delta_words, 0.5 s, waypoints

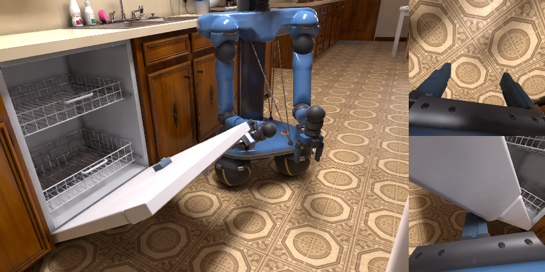R 73 616 1191, -91 19 -36, -41 -41 81, 0. L 441 694 1184, -8 100 -2, 98 8 19, 94. Camera 1024, -2 42 91, 100 5 0

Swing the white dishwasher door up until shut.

R left 71 up 102 away 39 tipnear 2 cw 9 tipleft 7 open 1 L right 0 tipaway 0
